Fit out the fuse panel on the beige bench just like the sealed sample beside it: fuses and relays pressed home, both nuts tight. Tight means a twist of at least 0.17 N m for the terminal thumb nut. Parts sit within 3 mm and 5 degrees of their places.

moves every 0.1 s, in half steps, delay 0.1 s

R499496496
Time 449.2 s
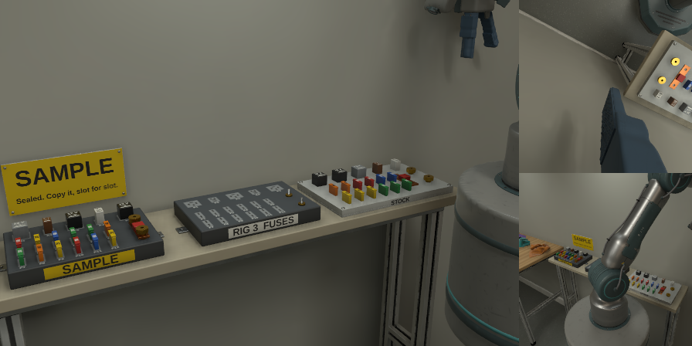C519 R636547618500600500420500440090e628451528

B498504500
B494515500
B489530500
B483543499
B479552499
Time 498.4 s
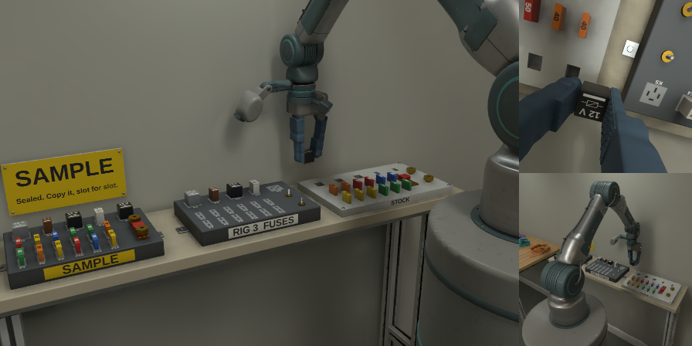C519 R521599565500600500410501456026e557472502

R425518459
R444536469
R471542484
R490536493
R500520497
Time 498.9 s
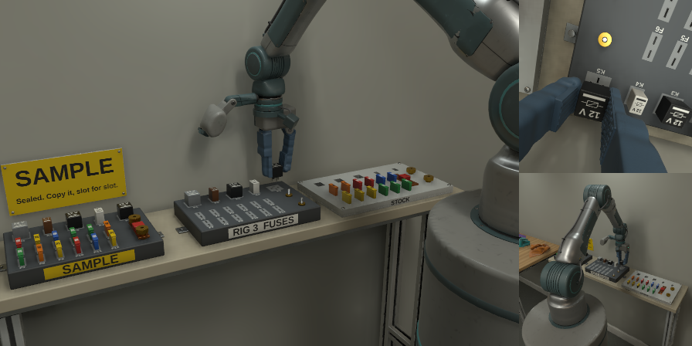C519 R506606557500600500410500456026e549478501

R503506498
hold
hold
hold
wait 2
R503498500
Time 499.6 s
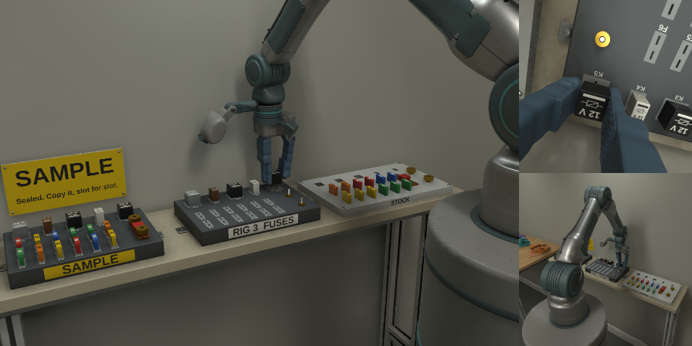C519 R506608557500600500410500456026e549478501

hold
hold
hold
R502498496
R502500496
R503508498
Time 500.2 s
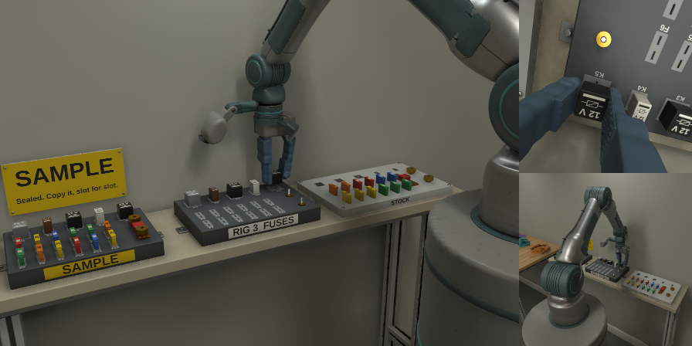C519 R507608557500600500410500456026e549478501

R502514499
R502512499
hold
hold
R503514498
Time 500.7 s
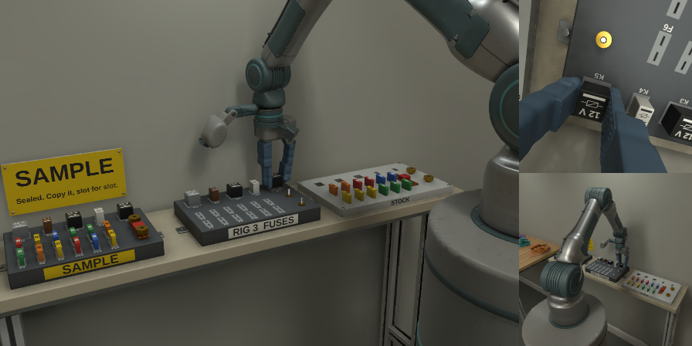C519 R507610557500600500410500455026e548479502

R503524498
R503524498
hold
hold
R503506498
R503498498500502500510
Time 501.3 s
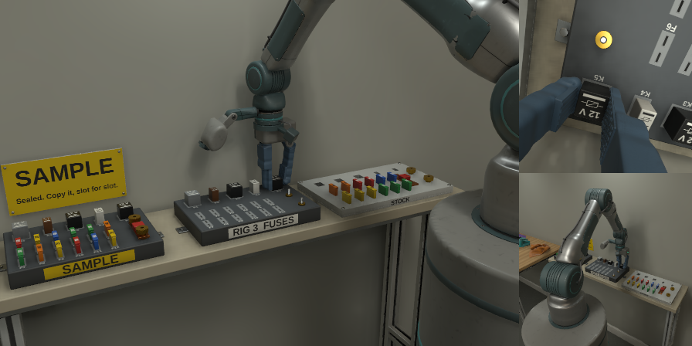C519 R507612557500600500410500456026e548481503

R503496498
hold
hold
R503496498
hold
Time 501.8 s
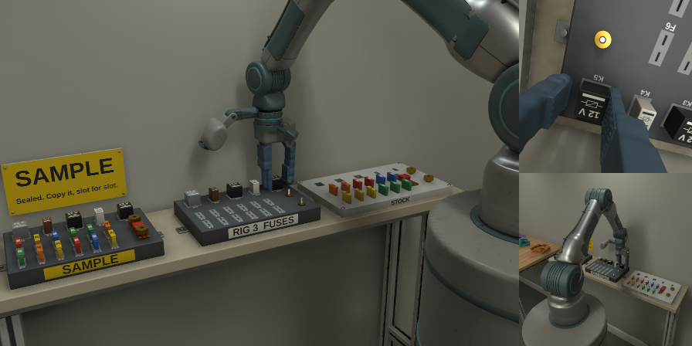C519 R507612557500600500410500456037e548480502

hold
R500460497
R500428497
R504434499
R517474500
R549498506
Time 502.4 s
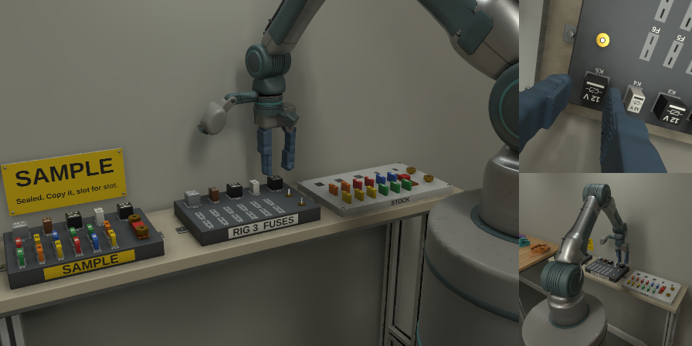C519 R507602557500600501410500456037e551474499

R583500511
R608496511
R617496513500500500476
R615498514
R615502514
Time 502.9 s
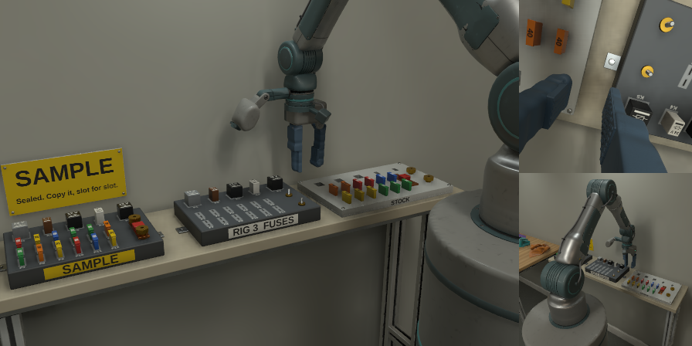C519 R533602561499600500410499456013e564468502

R615510514
R610520513
R589528509
R562530506
R533520500
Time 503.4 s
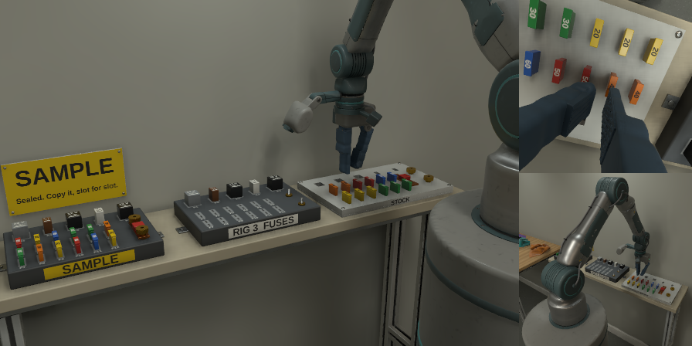C519 R556607564499600500410499456013e576469507

R512506499
hold
hold
hold
hold
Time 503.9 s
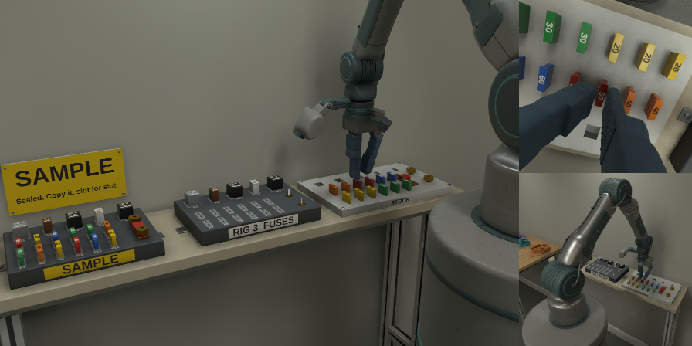C519 R558609565500600500410500456013e576469508

R498498497
hold
hold
hold
R498502497
R496508498
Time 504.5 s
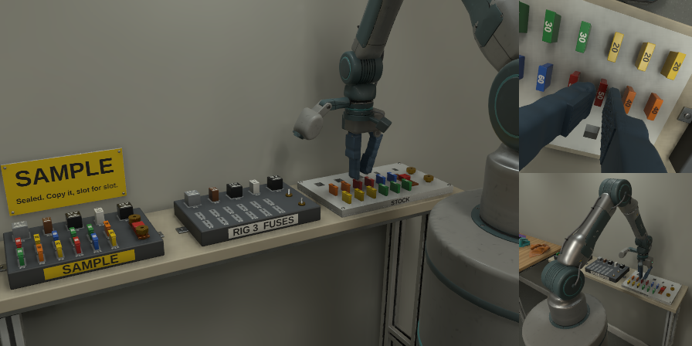C519 R558609565500600500410500456013e576469508

R497526500
R502538499500498500500
R504532499
R504514499500500500500
hold
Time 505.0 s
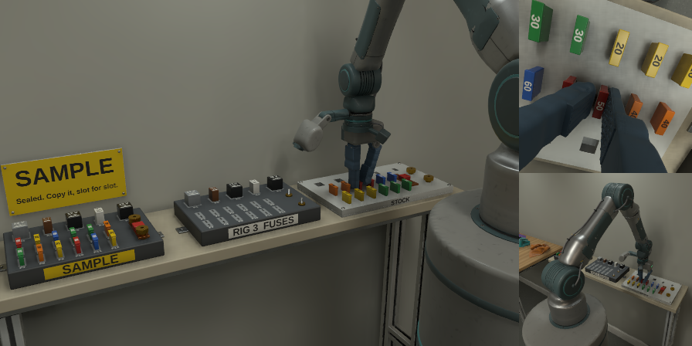C519 R558616565500600500410500456013e575474512

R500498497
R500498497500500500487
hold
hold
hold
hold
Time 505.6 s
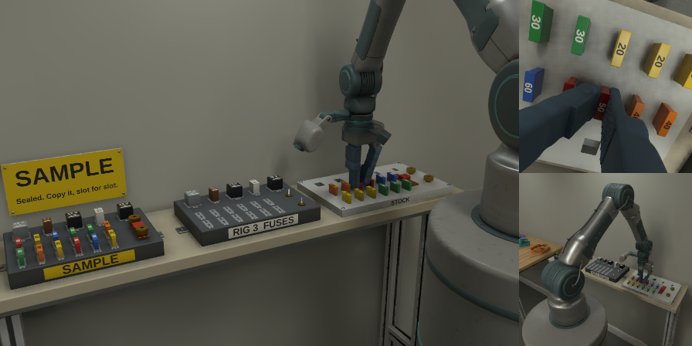C519 R558616565500600500410500456007e575474512

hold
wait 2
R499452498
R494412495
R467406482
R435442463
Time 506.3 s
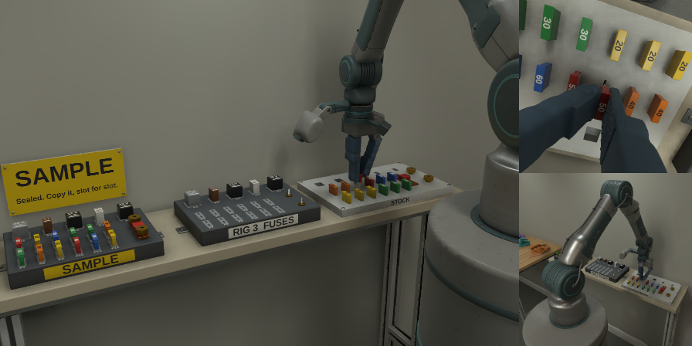C519 R556603564500600500410500456008e576466505

R408474454
R397490449
R393496447
R392498446
R394498445
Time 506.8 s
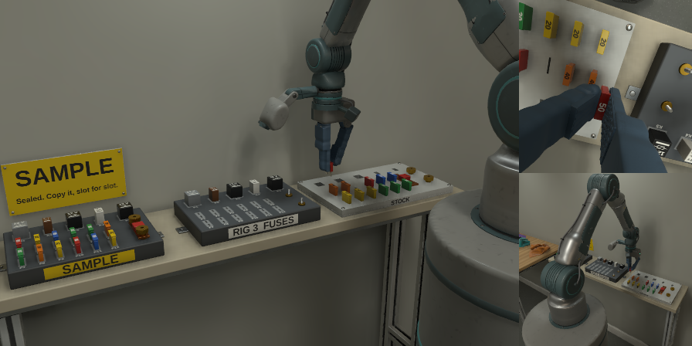C519 R531600552501600500410501456007e563464497

R395498446
R393498447
R393498447
R393498447
R393496447
